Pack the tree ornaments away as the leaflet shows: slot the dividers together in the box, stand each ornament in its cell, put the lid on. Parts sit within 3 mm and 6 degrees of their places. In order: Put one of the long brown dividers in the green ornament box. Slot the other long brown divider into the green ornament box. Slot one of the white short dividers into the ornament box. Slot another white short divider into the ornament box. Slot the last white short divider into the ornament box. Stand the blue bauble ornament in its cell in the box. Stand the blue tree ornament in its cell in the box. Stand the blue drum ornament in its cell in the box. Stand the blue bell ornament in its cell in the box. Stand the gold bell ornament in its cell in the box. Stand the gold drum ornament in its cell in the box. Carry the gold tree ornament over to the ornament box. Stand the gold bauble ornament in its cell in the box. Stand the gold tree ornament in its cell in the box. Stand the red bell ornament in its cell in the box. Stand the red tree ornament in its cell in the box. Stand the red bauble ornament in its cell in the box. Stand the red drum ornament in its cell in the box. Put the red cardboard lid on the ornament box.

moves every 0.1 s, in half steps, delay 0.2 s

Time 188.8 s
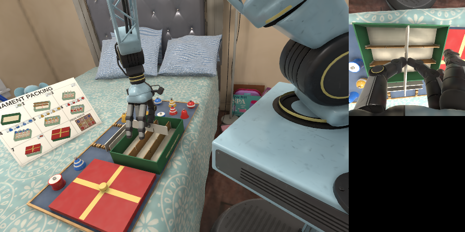C533 R461607410506599486461490409000t500489675i530599675m500508677r470599675e486447355

R498500500500500498500
hold
hold
R502506498496498503500
R504512499495496507500
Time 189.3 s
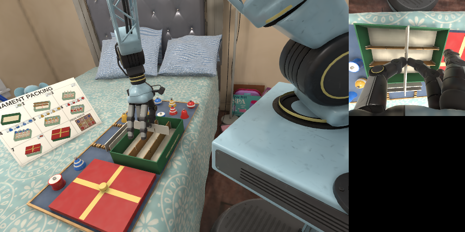C533 R462607409507599487462490408000t500489675i530599675m500508677r470599675e486447355

R504516500
R502514500498500502500
R500510498
R504506499
R504502499
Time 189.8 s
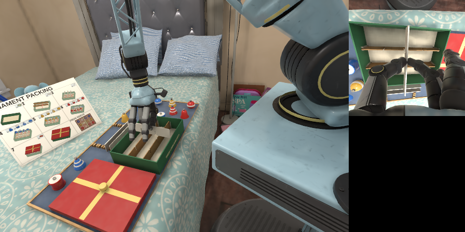C533 R462610409504599484464486408000t500489675i530599675m500508677r470599675e486448359

R502502500498500498500
R500504502499500494500
R498506502497500492500
R496508500
R496508501499500496500
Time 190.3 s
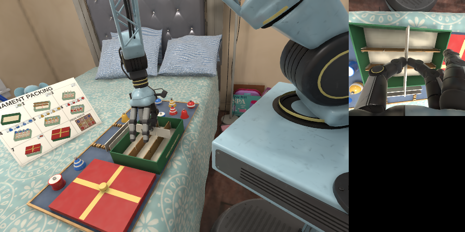C533 R462611409507598483463487408000t500489675i530599675m500508677r470599675e484449359

R498506500
R500506500
R502504500
hold
hold
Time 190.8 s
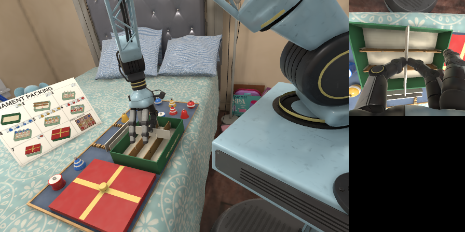C533 R462613409510598482463486408000t500489675i530599675m500508677r470599675e481452359

R498504500
R498510500502498500500
R500514500
R500516500
R500518500
R500520500
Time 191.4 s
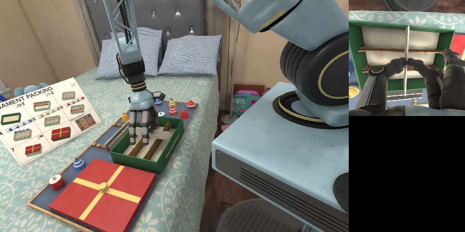C533 R462615409510598483464487408000t500489675i530599675m500508677r470599675e480454359

R500524500
R502526500e494514519
R502526500e494512519
R502522502e492514513
R498520500e491514509
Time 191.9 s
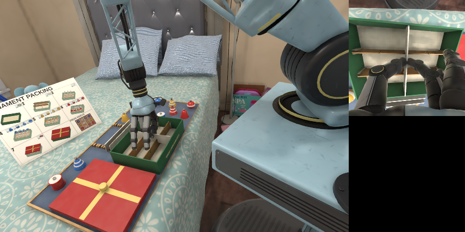C533 R462621409510598483464487408000t500489675i530599675m500508677r470599675e478457362

R500518500e493512507
R500512500e495508505
R500506500e498504504
Re500502502
hold
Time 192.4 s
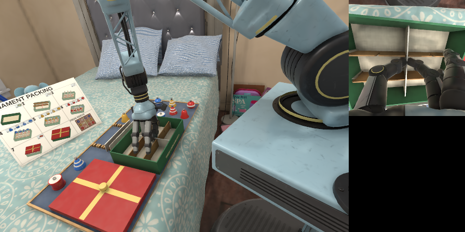C533 R462627409510598483464487408000t500489675i530599675m500508677r470599675e476461364

hold
R500502500
Rt500514494m500478489
Rt500505498m500492497
Rt500499500m500500501
Rm500501500
Rt500499500
Rt500499500m500500499
Rt500497500m500502499
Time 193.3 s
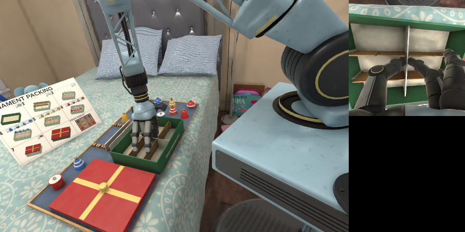C533 R462627409510598483464487408000t500487675i530599675m500510678r470599675e476461364

Rt500494500i500508495m500506500r500508495
Rt500493500i500515491m500507500r500514491
Rt500496500i500516490m500504500r500518487
Ri500514490r500515490
R500498500i500509493r500511491
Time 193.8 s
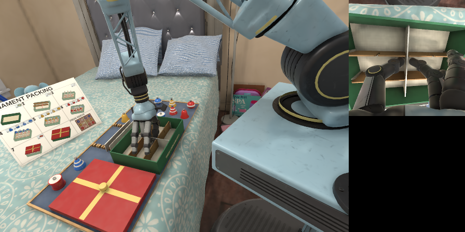C533 R462627409510598483464487408012t500481675i530610669m500516678r470609669e476461364

Rt500500501m500500501r500507494
R500498500i500505496
R500494500i500505496r500503498
R500474500500502500500
R502456500500506500500
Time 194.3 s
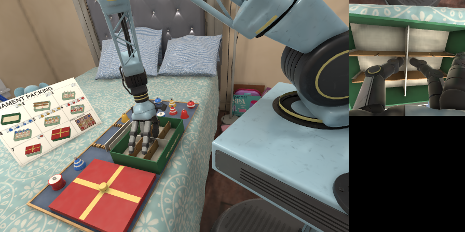C533 R462626409510598483464487408013t500480676i530621660m500517678r470624658e476461364

R500454500502518500500
R496460501502530498500
R487468504502536496500
R477476507502536496500
R464486512502534496500
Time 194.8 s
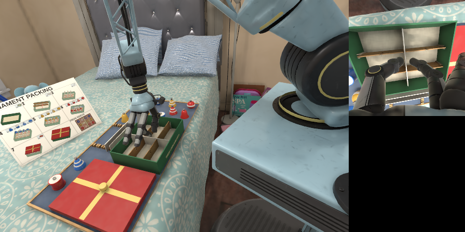C533 R461616409507598483449489415013t500480676i530625657m500517678r470625657e480455360

R456494515502534496500
R451498518502534496500
R452500516502534496500
R454500516502536496500
R454502514502536498500
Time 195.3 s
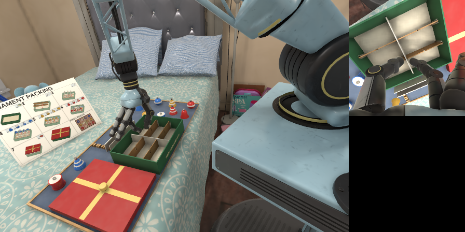C533 R450613413505598483423493436013t500480676i530625657m500517678r470625657e476458354

R454500516502534498500
R454500516502534496500
R454500514500534496500
R454502514500534498500e484524502
R454502516500536498500e483526504
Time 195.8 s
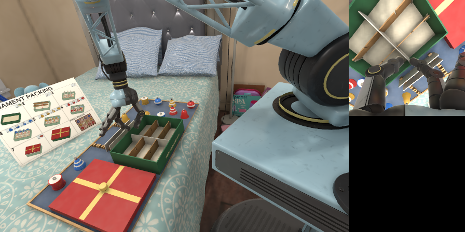C533 R437613417503599484406497465013t500480676i530625657m500517678r470625657e470466351

R454500516500536496500e482528500
R452500516500534496500
R452502516500534498500
R456508517500534498500
R458512515500536496500
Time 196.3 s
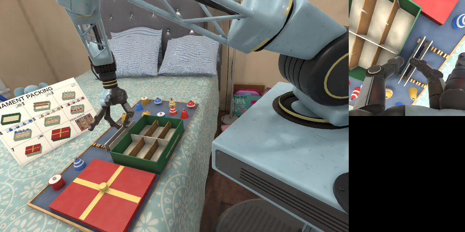C533 R424613422501599483400501498013t500480676i530625657m500517678r470625657e464474351

R462516513499536496500
R466520512498534498500
R477520509500528500500
R485518504500520500500
R492508501500510500500
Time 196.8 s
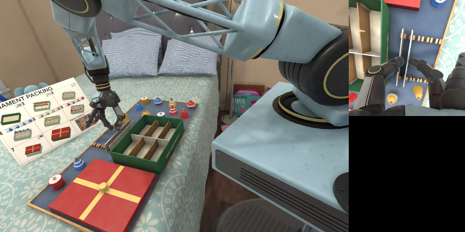C533 R414617426499598482405505531013t500480676i530625657m500517678r470625657e459485353

hold
hold
R502514502
R503528504
R504530502
